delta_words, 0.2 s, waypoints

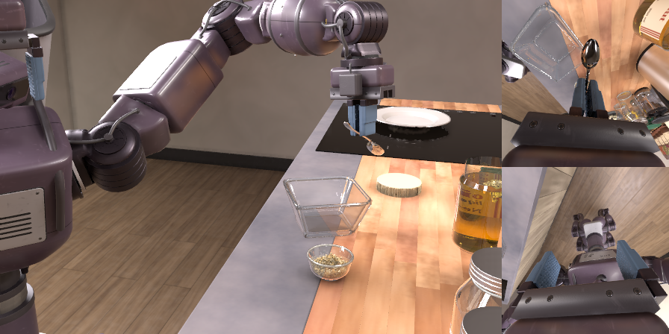R -303 144 655, 0 100 0, -88 0 -48, 94. L 190 269 943, 5 98 -17, 77 -15 -63, 6. Camera 469, 0 34 94, 100 0 0

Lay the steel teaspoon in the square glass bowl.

R right 0 L left 33 down 35 away 6 tipaway 9 ccw 2 tipright 2 close 1
